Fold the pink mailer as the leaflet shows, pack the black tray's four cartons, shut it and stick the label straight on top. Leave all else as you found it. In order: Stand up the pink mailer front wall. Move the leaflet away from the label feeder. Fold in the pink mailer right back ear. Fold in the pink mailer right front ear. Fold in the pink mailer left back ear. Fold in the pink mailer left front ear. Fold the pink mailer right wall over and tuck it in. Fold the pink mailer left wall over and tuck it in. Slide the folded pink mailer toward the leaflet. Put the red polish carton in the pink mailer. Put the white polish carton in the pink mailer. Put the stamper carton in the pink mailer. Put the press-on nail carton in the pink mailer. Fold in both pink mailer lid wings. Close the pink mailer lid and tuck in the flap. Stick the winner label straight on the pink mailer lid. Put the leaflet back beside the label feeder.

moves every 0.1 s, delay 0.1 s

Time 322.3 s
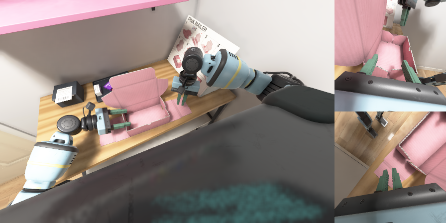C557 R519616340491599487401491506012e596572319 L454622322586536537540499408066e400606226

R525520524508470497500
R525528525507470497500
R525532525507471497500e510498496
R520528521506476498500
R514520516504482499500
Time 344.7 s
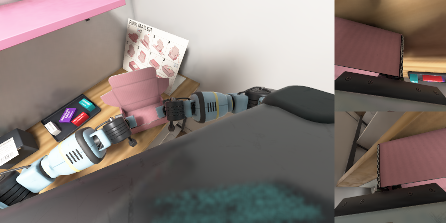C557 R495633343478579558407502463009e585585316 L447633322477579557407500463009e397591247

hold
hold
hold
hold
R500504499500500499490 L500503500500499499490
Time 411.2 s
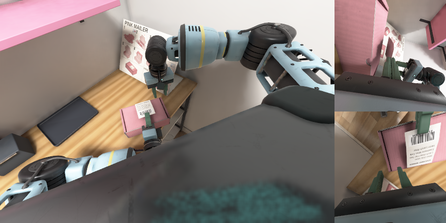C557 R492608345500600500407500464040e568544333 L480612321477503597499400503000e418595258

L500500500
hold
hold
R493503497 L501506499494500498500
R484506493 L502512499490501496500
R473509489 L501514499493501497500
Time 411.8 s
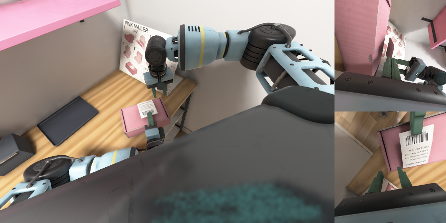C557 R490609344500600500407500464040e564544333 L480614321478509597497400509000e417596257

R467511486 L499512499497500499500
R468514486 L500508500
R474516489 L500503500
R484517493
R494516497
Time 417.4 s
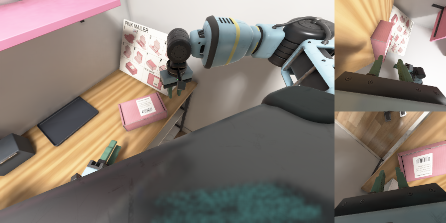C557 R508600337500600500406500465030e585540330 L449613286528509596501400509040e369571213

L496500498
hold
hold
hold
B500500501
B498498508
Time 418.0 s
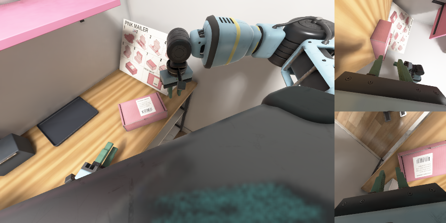C557 R508600337500600500406500465030e585539330 L448613285530509595502400509040e368570211

B496493521
L501500499 B494488537
B491484550
B489481560
B489479566
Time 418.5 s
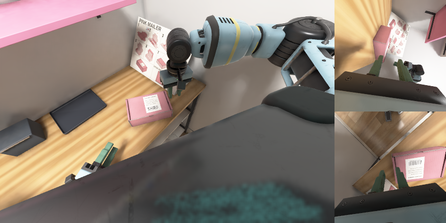C557 R508600337500600500406500465030e585539330 L448613285530509595502400509040e368570211

B488478570
B488478570
B489480564
B490482557
B492485547
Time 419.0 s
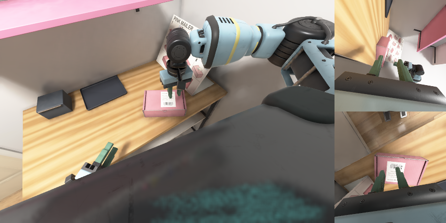C557 R508600337500600500406500465030e585539330 L448613285530509595502400509040e368570211

B495490533
B497495518
hold
hold
hold
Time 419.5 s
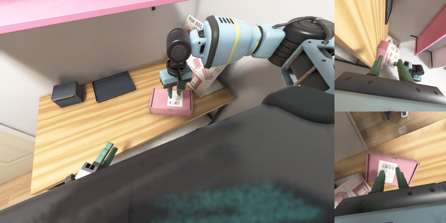C557 R508600337500600500406500465030e585539330 L448613285530509595502400509040e369570211

hold
hold
hold
hold
B500502500
B499508500
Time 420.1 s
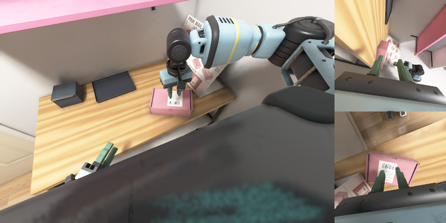C557 R508600337500600500406500465030e585539330 L448613285530509595502400509040e368570211

B499516500
B498523500
B498526500
B498525500
B498520500
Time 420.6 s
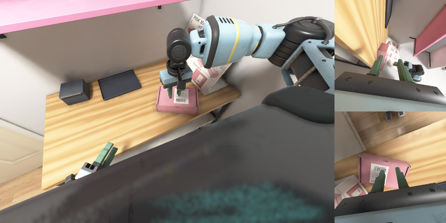C557 R508600337500600500406500465030e586540330 L448613285530509595502400509040e369570211

B499512500
hold
hold
hold
hold
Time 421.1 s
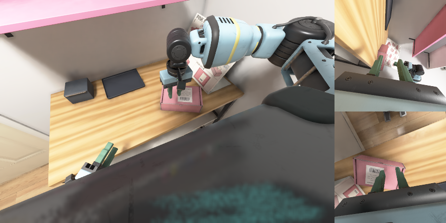C557 R508600337500600500406500465030e585539330 L448613285530509595502400509040e368570210

hold
hold
hold
R507500503503495496505
R514499506507490492500
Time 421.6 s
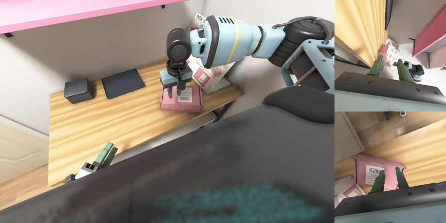C557 R510600338503600502407503462035e585539330 L448613285530509595502400509040e368570211

R521498508510485488500
R526497511512481485500
R529497512513479483500
R530498512514478482500
R530497512514478482500e506490498
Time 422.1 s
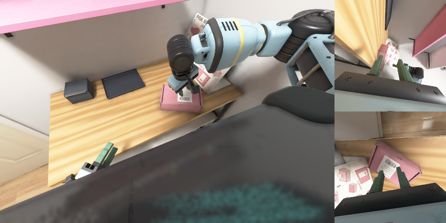C557 R524599343524593529432538437035e587535330 L448613285530509595502400509040e368570211

R530497513514478483500e509491496
R530497513514479483500e512494495
R529497512514479483500
R529498512514478483500
R529498512514479483500
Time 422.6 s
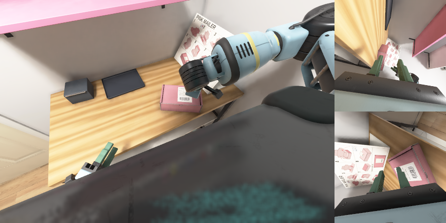C557 R540597350532570564478571433035e595532326 L448613285530509595502400509040e369570211

R530498513514479483500
R530498514514478483500
R529499514514478483500e541514476
R528498515515479483500e549524467
R529499516515479483500e553526456
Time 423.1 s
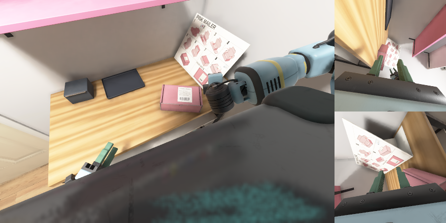C557 R556596358518541589528585455035e615538315 L448613285530509595502400509040e368570211

R529499516515478483500e552520447
R530498516515478483500e546514442
R530498516515478483500e537507444
R530499517515478483500e529501451
R529499517514478483500e520497462
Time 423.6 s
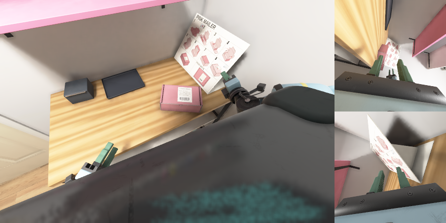C557 R573596367487513598565576498035e637545286 L448613285530509595502400509040e368570211

R528500516513479483500e513495473
R526501515512481485500e507494485
R523500513510483487500e504496494
R518499510508486489500
R510500506505492493500
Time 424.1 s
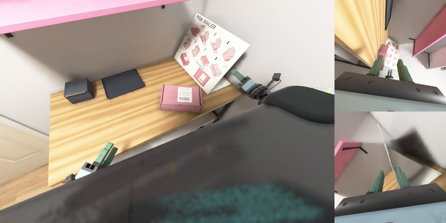C557 R586596374457501590577552536035e641542278 L448613285530509595502400509040e368570211

R503499502
hold
hold
hold
R494500512
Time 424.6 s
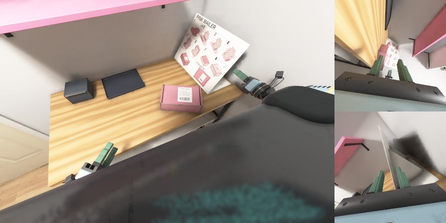C557 R587596375455500589577550539035e641542278 L448613285530509595502400509040e368570211

R487500524
R483500533
R482500536
R483500532
R488500523500500500500
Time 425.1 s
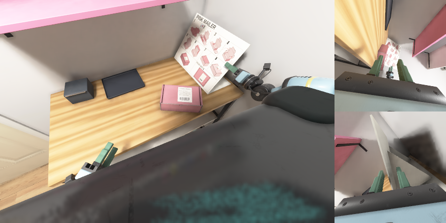C557 R578596391454500589577550539035e634546292 L448613285530509595502400509040e368570211

R495500511
R499499503
hold
R500500500500500500465
hold
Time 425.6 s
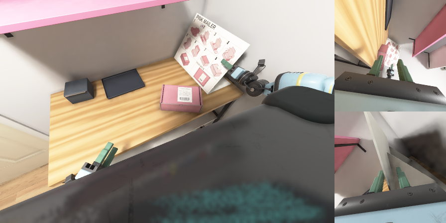C557 R577596394454500589577550539029e633546294 L448613285530509595502400509040e368570211

hold
hold
hold
hold
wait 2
R501492499
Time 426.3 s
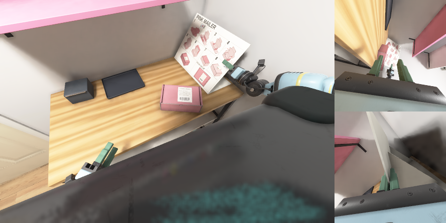C557 R577596394454500589577550540003e633546294 L448613285530509595502400509040e368570211

R501483499
R500472500
R499465500
R498460499503499501500
R498460499
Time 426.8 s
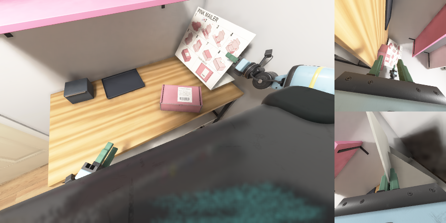C557 R577582394454503588577550539003e637543286 L448613285530509595502400509040e368570211

R499467499503499502500
R499477499
R499487500502499501500
hold
hold
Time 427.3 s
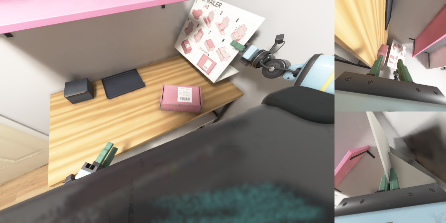C557 R576571393452502588576550541003e639541283 L448613285530509595502400509040e368570211

R500499499502501501500
hold
R499499500502500501500
R499499500
hold
